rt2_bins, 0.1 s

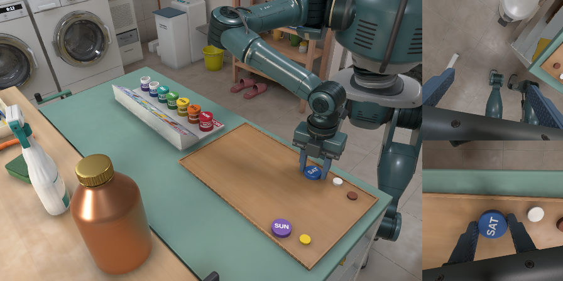R 411 -95 20, 0 1 -100, 12 99 1, 44. L 446 242 235, 0 0 -100, 0 -100 0, 110. Base. Camera 1046 -31 596, -69 -38 -62, -45 89 -5

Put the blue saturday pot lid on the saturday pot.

0 128 128 128 128 128 128 163 128 128 128 128 128 128 0 128 128 128
